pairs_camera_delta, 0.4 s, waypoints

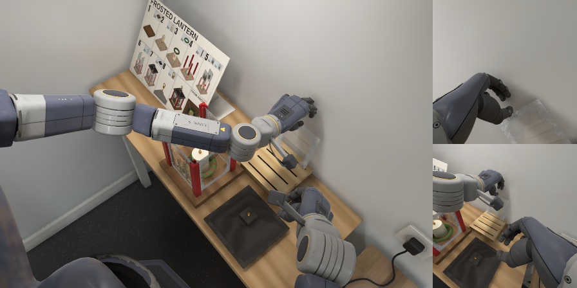R 156 141 708, -33 27 90, 65 -63 42, 16, tips 15 31 125, 24 62 125, 7 63 126, -10 41 66, -22 40 59. L 237 -69 860, 49 6 87, -57 78 27, 18, tips 15 -31 124, 24 -64 125, 7 -63 125, -10 -40 66, -22 -39 60. Base. Camera 900, 1 -55 -83

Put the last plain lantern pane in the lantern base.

R: position x=+0 y=+0 z=+0 grip=+1 thumb thumb_x=+0 thumb_y=+0 thumb_z=+0 ring ring_x=+0 ring_y=+0 ring_z=+0 little little_x=+0 little_y=+0 little_z=+0 | L: position x=-1 y=+21 z=+32 rotation rx=+0.3 ry=+0.0 rz=-0.5 grip=-1 thumb thumb_x=+0 thumb_y=-1 thumb_z=+0 middle middle_x=+0 middle_y=+1 middle_z=+0 ring ring_x=+0 ring_y=+0 ring_z=+0 little little_x=+0 little_y=+0 little_z=+0 | base forward=+0 left=+0 turn_left=+0.0
